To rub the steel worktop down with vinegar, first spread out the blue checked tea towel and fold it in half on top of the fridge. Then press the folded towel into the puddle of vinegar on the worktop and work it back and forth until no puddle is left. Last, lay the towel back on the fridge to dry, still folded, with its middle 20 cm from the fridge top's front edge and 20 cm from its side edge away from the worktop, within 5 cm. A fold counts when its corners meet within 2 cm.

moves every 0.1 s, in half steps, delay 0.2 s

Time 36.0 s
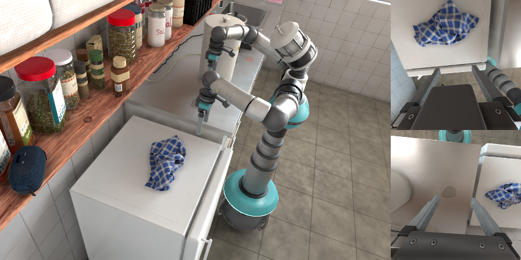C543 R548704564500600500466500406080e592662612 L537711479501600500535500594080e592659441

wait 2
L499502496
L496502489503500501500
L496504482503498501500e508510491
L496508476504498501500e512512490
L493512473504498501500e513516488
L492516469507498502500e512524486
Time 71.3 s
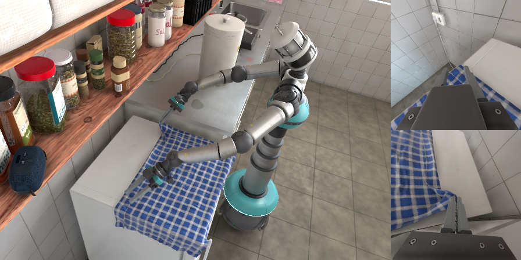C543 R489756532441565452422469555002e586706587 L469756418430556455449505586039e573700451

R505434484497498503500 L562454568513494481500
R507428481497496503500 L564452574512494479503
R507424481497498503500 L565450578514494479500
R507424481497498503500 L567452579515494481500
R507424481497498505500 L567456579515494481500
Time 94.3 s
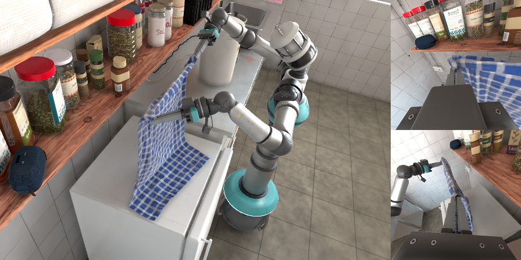C543 R522652517460543419427539556002e589663603 L488660425407531482488519598002e601679432

R465536509497508497500 L455536510485504492500
R451550511494512496500 L438550516480504490500
R442562514494514494500 L423562522475506489500
R437568514494514494500 L417568524473508488500
R437572514494514494500 L419572524470508486500
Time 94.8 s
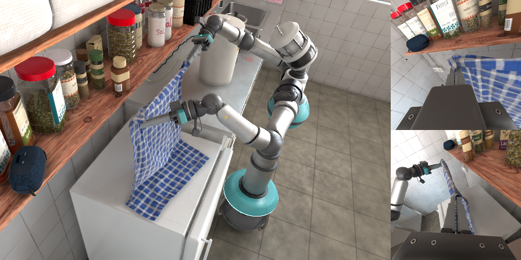C543 R514660519456541420432542560002e587667603 L478669428408534482493530595002e593682435

R442576514494516494500 L428576523471508488500e443518539
R450580514493516492500 L438582522471508488500
R456586514491516492500 L449588518471508488500
R459590515491514492500 L455598517470508486500
R461594517491514492500 L461602515470508486500
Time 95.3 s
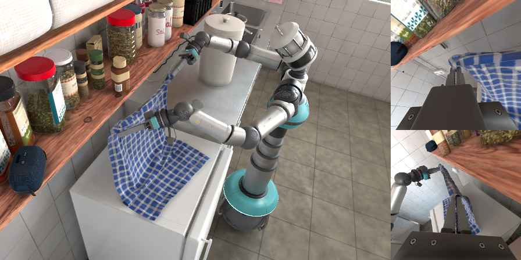C543 R499680523448539424444551565002e585678601 L458690434411540480505555583002e576689446

R464592513491514490500 L463602516472508486500
R466594513493516490500 L467602515472508486500
R479588507494514489500 L475592508474508485500
R499584496493508485500 L487580500476508485500
R525568479495504483500 L505560490480508483500
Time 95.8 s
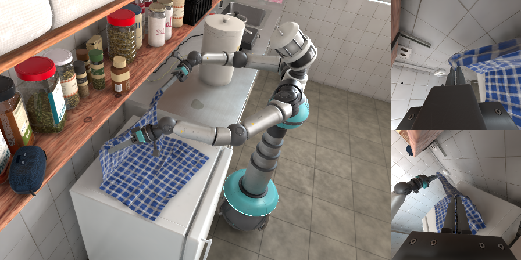C543 R489705527440538430457559568002e584692599 L448717438414545475519573565002e568696457

R554552464501504483500 L526542477482508483500
R575544453503502482500 L543528465486506481500
R582542449503500482500e508500525 L549522463487506479500
R586544447502500480500 L551522463487506479500
R586544447502500479500 L554526460485506480500
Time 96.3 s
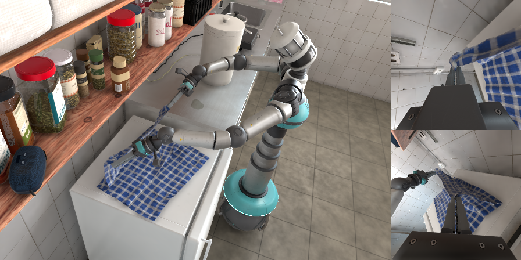C543 R500722518444546431469566569002e586697603 L453730433420553472536579550002e568699457

R580552449502500480500 L557534456484508478500
R577560452502502480500 L559542456483508474500
R575566453502502480500 L563550455483508472500
R573566453503502482500 L565554454481508473500
R571568454503504482500 L565556454481508473500
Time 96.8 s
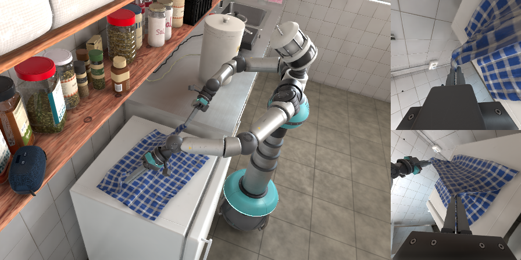C543 R522736504452556432482569570002e587701603 L469740421431565468555576535002e577697447

R570568457503504482500e507540470 L563556455480510471500
R563566461501504483500e507536470 L558556458480510471500
R552562466501504483500 L550554465480508471500
R540558475503504484500 L538554473481508473500
R532552481504506486500 L529552478481508473500
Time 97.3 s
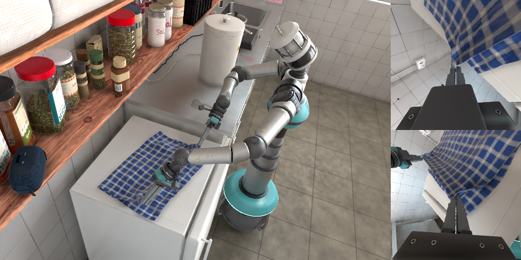C543 R540754492460564434495570571002e588712596 L486755409446575460576563516002e583697442

R525544488503506489500 L522544484482508476500
R518534492503504489500 L515532489486506483500
R509520495 L508518493493504490500
hold
hold
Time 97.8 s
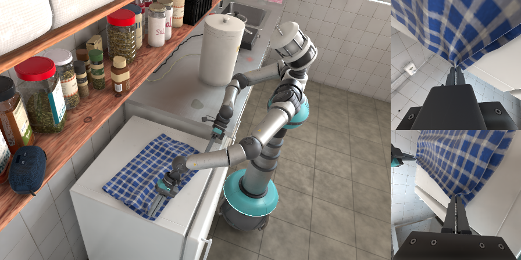C543 R547766488464570438506568573002e591719589 L492766405459578452588547502002e581701445

R501498502
L500500500
R506500498 L504500499
R511502494 L510502497
R512504492 L511504496
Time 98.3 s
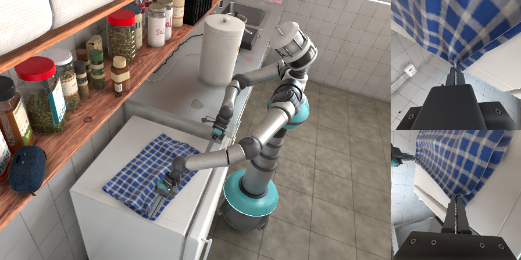C543 R547766488465570438506568573002e591719589 L492767405460578452588547501002e580701445

R512504492 L511508496
R508504493 L508506498
R505504496500500500512 L506504498500500500513
R504502501 L504504501
R504498505500500500519 L505502503500500500524
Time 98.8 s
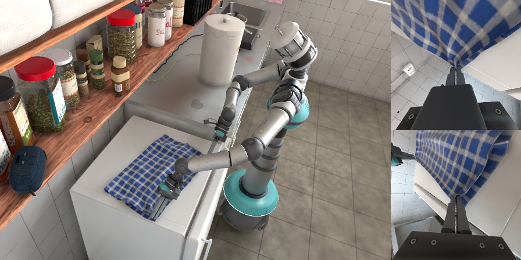C543 R550767486465570438506568573003e592721587 L495768404459578452588547502002e583700443

R506496513 L506494500
R507494523502502499518 L506490500499500498520
R509484527e496488528 L506478504
R507478527503498501518 L501466510499502498513
R500476513507488510500 L501468516498512492500
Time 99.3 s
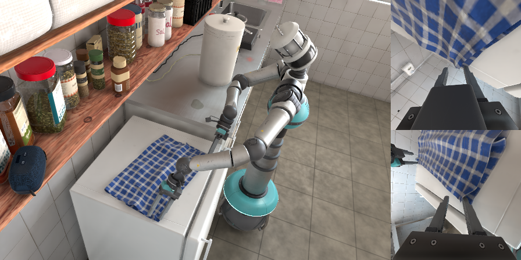C543 R552764488464569438506569573039e592721590 L497766404460578452589546501043e584699442

R491480499512480519507 L500480521495524483505
R489486491514476523500 L501488523493528479500
R487490492514474523500 L502490525493530477500
R487494492514474525500 L504494526493530477500
R487496492517474526500 L504498524493530479500
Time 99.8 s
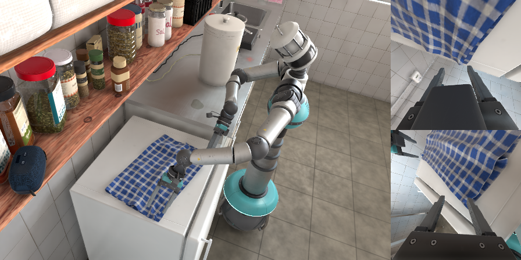C543 R551760490463570439486561578056e589714593 L497760409462581455592535484056e586695440

R492498496521464533500 L500500515492526482500
R497498499526450542500e484448497 L499500504489524487500
R500500500528442550500 L500500500489524487500
R500498500531440551500 L501500497489526487500
R500498500527448546500 L500500500491522490500
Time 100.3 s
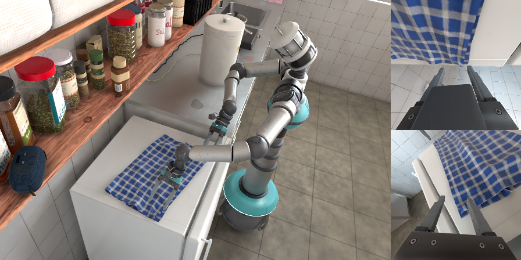C543 R548759489463570440442533574056e585704590 L498759413464583458589517458056e585695441

R500500500519462534500e494460489 L500500500493516492500
R500502500510480518500
R500500500504494505500
hold
hold
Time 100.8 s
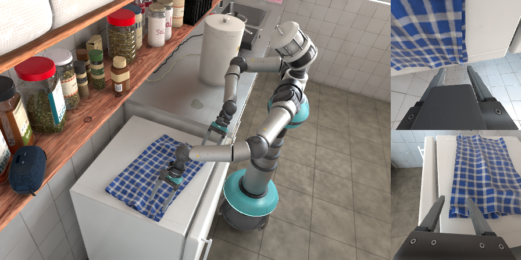C543 R549759488462570439414498552056e583693587 L498759413465583458583507445056e585695441

L500510500505496503500
L501520497508492506500
L503530497513488508500
L503536497513488508500
L499532498510492505500
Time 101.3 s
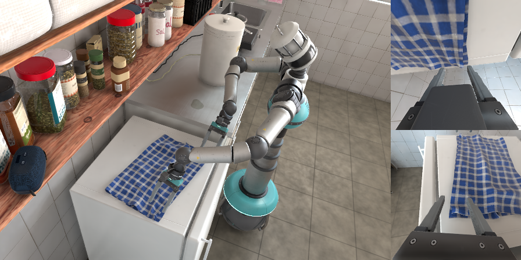C543 R549759488462570439414499552056e583693587 L498762413464584460585512448056e585695441

L497526499505496503500
L493516498
L491510499
L489504499
L487502498499500498500
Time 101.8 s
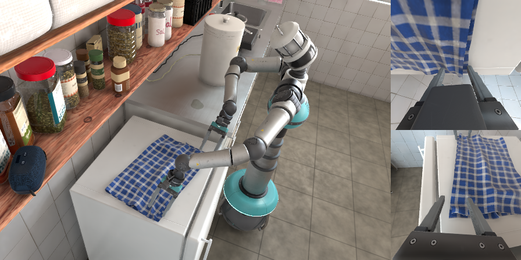C543 R549759489462570439414499552056e583693587 L497769412463585463587518454056e584698442

L489494497498502494500
L496482499499504490500
L502472499498506486500
L506470500498506486500
L504480501
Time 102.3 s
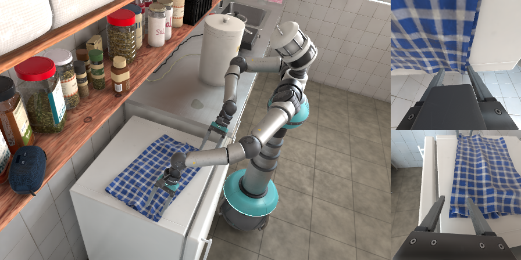C543 R549759489462570439414499552056e583693587 L495766412467587463587513452056e580700445

L502492499499500496500
hold
hold
R499508503504500499500 L504504499
R499518503510500497500 L508508498499500498500
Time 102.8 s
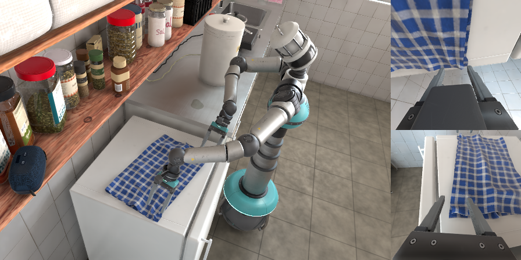C543 R549759489462570439414499552056e583693587 L496763412472588462587507450056e578698446

R497532503514502498500 L511516496499500496500
R497542503514502498500e503522476 L511524496
R501540502e505538488 L508528498499500498500
R501532502e504534494 L504528499
R499520503 L501520502
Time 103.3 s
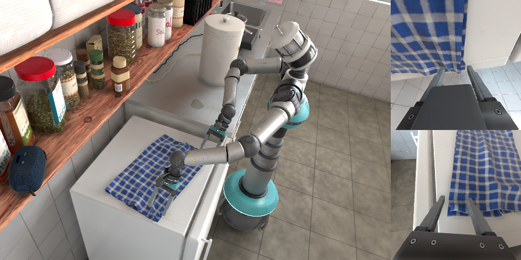C543 R548766489463576447415496552056e583694583 L498767411473588462587505451056e579699446

R500512500 L500512500
R500512500502502499500 L499508498
L499506498
hold
hold
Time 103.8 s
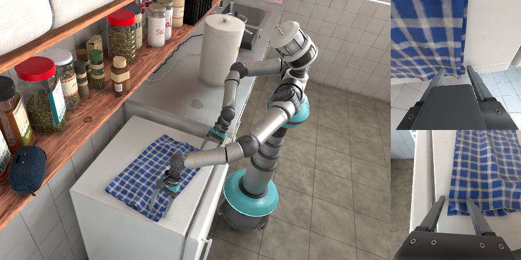C543 R548769489463576446415496553055e584699583 L498770411473588461587504451056e578701447

R498510501502500499484 L498506501500500500483
R497510503502500499468 L496508501500500500467
R495508504 L492508502
R493508504502502499463 L489508506501502502490
R496508501 L491508505500502500473
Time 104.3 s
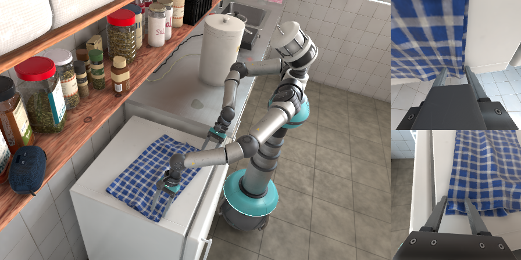C543 R548769490463576446415496552041e584699583 L499770411474588461587504451040e578701447

R498510501501500497490 L496508501502500499490
R499510503501500497491 L494508502502500499490
R495510504502500499491 L496508501499500498490
R495510504502500499493 L494508502499500498490
R496510506 L496508501499500498492
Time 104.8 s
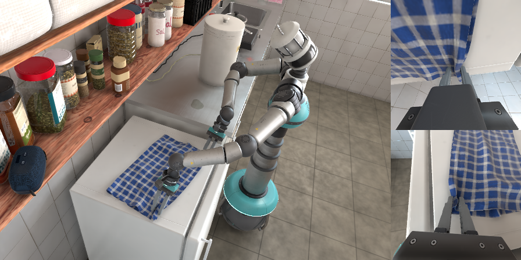C543 R546769490462576446415495553011e584699583 L497770412473588462587505450021e577702448

R494510506 L496506501499500498493
R494506506 L497504503499500498493
R494496506 L495494504500500500494
R495482504 L495480504502500499494
R494464502 L494462502
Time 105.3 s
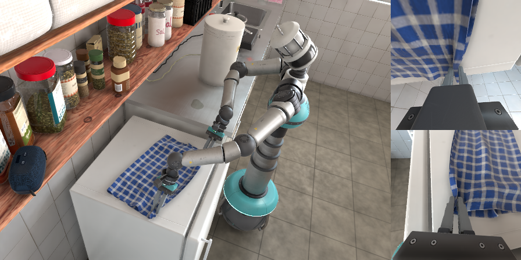C543 R546769491463576446415495552008e584698584 L496770412473588461587504450012e576702449

R494454502 L496454501500500500500
R497470503 L497470499
R500490500
hold
hold
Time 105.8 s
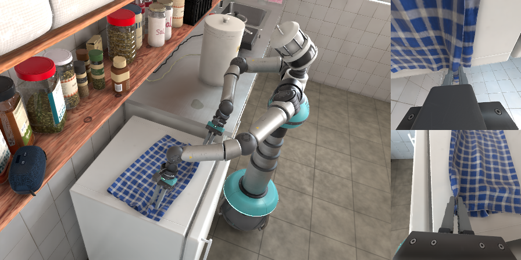C543 R545761492463576447415495553007e583693585 L495762413473588461587505450011e576699448

hold
hold
L503506501
L506514500501498497500
L510522499500498494500
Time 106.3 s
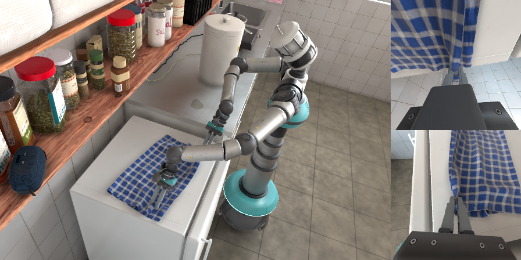C543 R544761491463576447415495553007e583693585 L495762413473588461587505450011e576699448

L510528499500498494510
L512526498500498494506
L512520498501498496520
L511510496
L511502494500500500533
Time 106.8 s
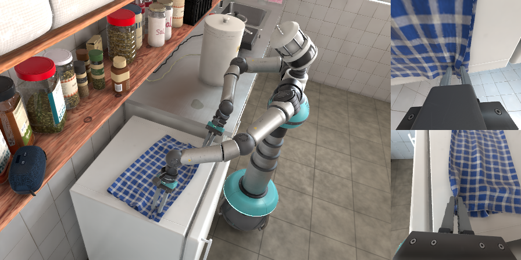C543 R544761491463576447415495553007e583693585 L497768412478590461588500452017e575701450

L509498495
L508496498500500500518e507490489
L508498498e505486490
L508498498e506496492
Le505502496
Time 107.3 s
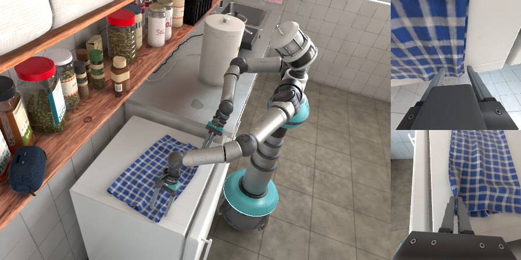C543 R544761491463576447415495553007e583693585 L500769411479590461588500452056e577700448

hold
hold
R500500500
hold
L497500499503500501500
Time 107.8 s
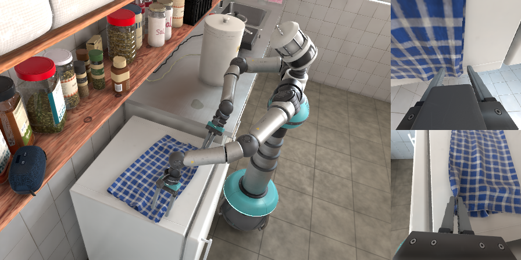C543 R544761491463576447415495553007e583693585 L501768411479590461588500452056e578700447

L496502499504500505500
L496506501504500505500
L498510501501500504500
L498510501501500502500
L500510500
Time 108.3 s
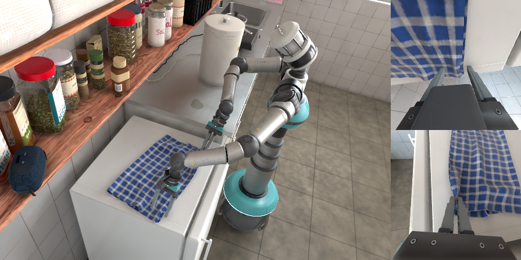C543 R544761491463576447415495553007e583693585 L500769411476590463588504452056e579700446

hold
hold
L498508501500500500484
L496508501500500500467
L491508505
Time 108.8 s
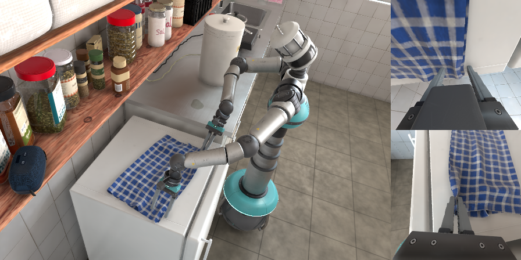C543 R545761492463576447415495553007e583693585 L500770411476590463588504452055e579700446

L491508505503502501490
L497508503500500500490
L500508500499500498490
L496508501499500498490
L496508501501500497493
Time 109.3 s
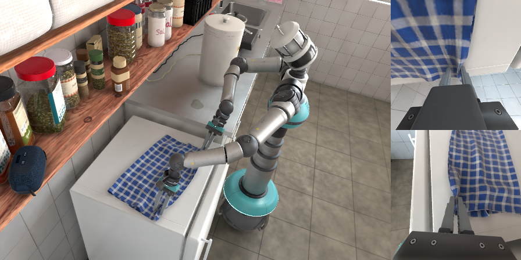C543 R545761491463576447415495553007e583693585 L498770412475589463588505452018e578701447

L497508503501500497494
L499508503499500498500
L497508503
L495504504
L495494504
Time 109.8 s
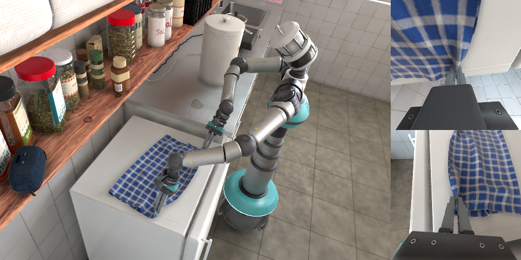C543 R545761491463576447415495553007e583693585 L498770412475590463588504452005e576701449

L496482501
L496464501
L496454501
L498468501
hold
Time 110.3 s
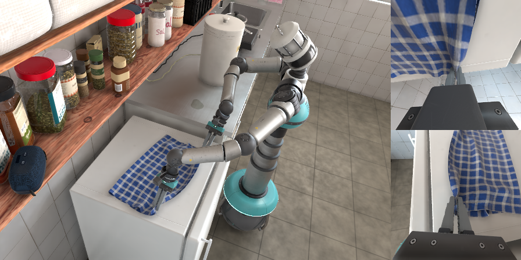C543 R544761491463576447415495553007e583693585 L496765413476590463588504452004e576700448

hold
hold
hold
hold
R493488504 L499490503501500502500
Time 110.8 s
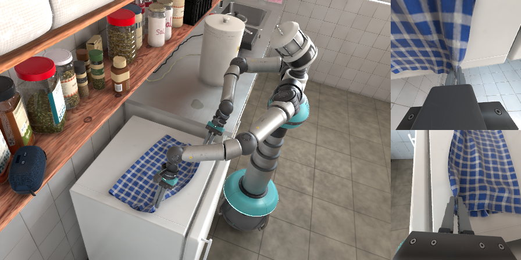C543 R544761491463576447415495553007e583693585 L496762413476590463588504452004e576698448

R487474511503498503500 L497474505500498506500
R476454518504496507500e497458511 L495452510497498511500
R467438523505496509500 L494436514497496516500
R459422528506496511500 L493420519497496518500
R455414531506494513500 L492412521496496520500
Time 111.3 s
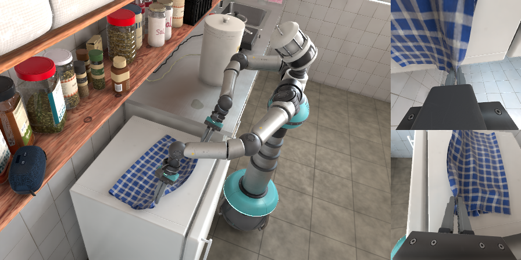C543 R541754494461576448414491551007e583688586 L495755415471588462588509453004e579696445

R453412532506494513500 L490410522496494520500
R454412534506494513500e508446518 L490410522496494520500
R454412534507494515495 L490410522498496520500
R457412537506494513500 L491410526498496520500
R463414543507496510500 L490412535501498516500
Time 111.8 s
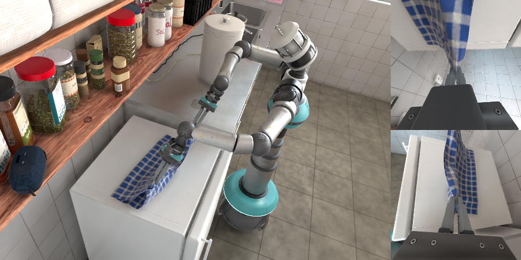C543 R528731503455574450414478546007e584673592 L493731421457580458587524457004e586689439

R468414550509500508500 L487414544505500515500
R477416553512502505500 L485416553509504514500
R483416558513502502500e507476510 L485418559512506511500e479488513
R484418562513504502500e518460515 L486420561514506510500
R485420566513504502500e523446512 L485418564514506510500
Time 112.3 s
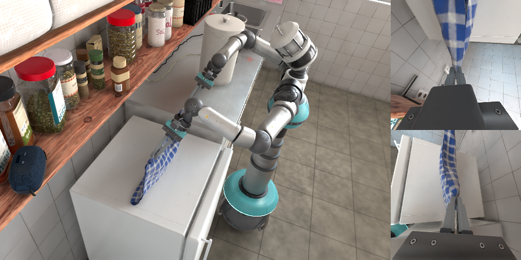C543 R520707516450575456415468542004e587663598 L490707432445574461582538458004e585687440

R485416564515504501500e521454506 L485418564514506510500
R485418564515504500500e517466501 L485418564514506510500
R485420564513504500500 L485420564512506511500e459486536
R487424565515504501500 L485424566511508509500
R488436573517506501500 L488438573513508506500
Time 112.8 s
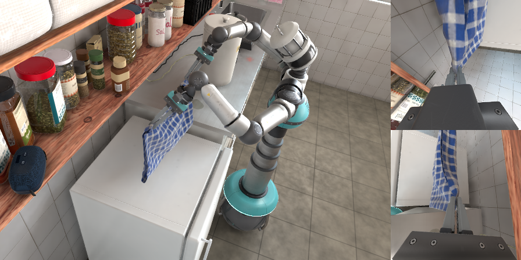C543 R516685533448579468417462541004e592652601 L486685449437573474576551459004e577682446

R490454581521506500500 L490454581514506506500
R494474592525506498500 L493474590514504504500
R498488599526508496500 L498488599513504500500
R499496603526508496500 L499496603514506498500
R499500603528508495500 L499500603514506498500
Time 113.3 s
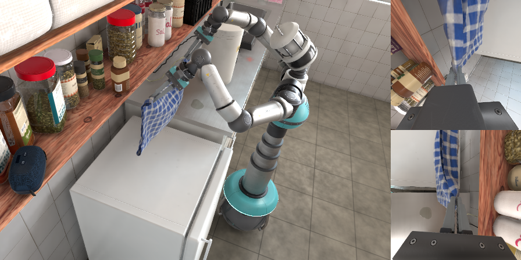C543 R514672555448584486418456537004e597646600 L484672471432572487571560462004e567678457

R502504598526506496500 L499502597512504498500
R504506591523506495500 L502506592511504496500
R505508582519506494500 L505508582509504495500
R506508572515504493500 L508510571507504496500
R508508558511502494500 L508510558506502498500
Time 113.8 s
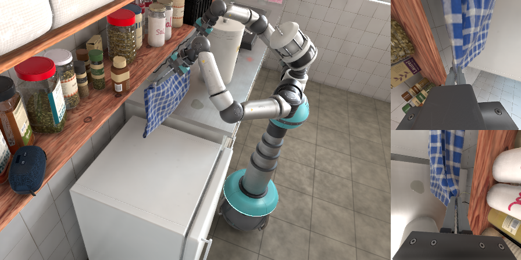C543 R515672582452587508418452532004e599644606 L485672498434575498571562466004e560677468

R506508546509502495500 L506508546506502498500
R504504526 L504504524
L500500506
hold
hold
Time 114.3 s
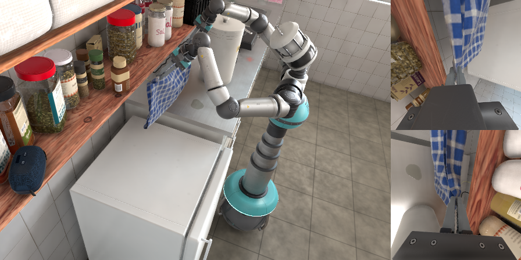C543 R517674594456588516417453530004e601645610 L487674510435576502572562467004e557677474

hold
Re505490496
Re510480493
Re513476489
Re513476488
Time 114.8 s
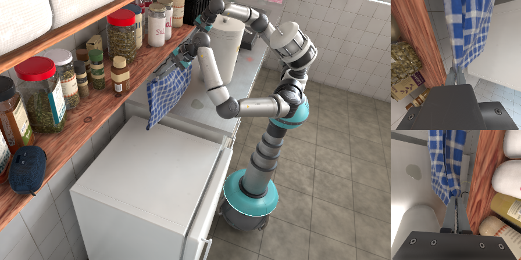C543 R516674594456588516417453530004e601644610 L486674510435576502571562467004e557677474

Re514478485
hold
Re506492494
hold
hold
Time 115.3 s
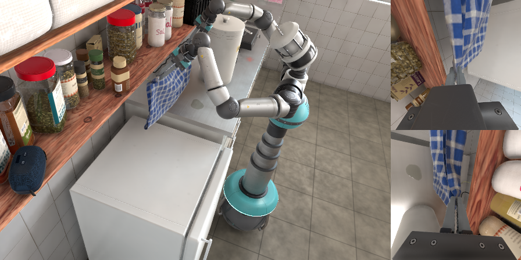C543 R517674593456588516417453530004e604639607 L487674510435576502571562467004e557677474

hold
hold
R500506500 L502506499499500498500
R502512499499500498500 L504512499
R504522501499500496500 L504522499499500496500
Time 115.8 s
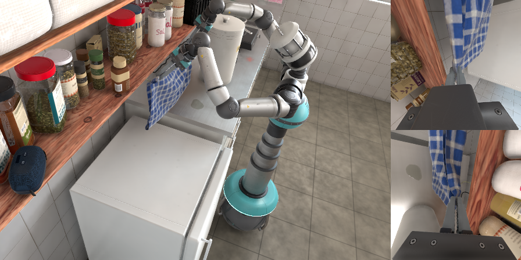C543 R517674594456588516417453530004e604638606 L487674510435576502572562467004e557677474

R508530498499500496500 L505530496500498494500
R510538497498500494500 L509538495499498492500
R512544498498500492500 L511542496499500492500e508516480
R521552493498500492500 L521550493501500489500e515512468
R532558490498498492500 L532556490500500487500e518514463
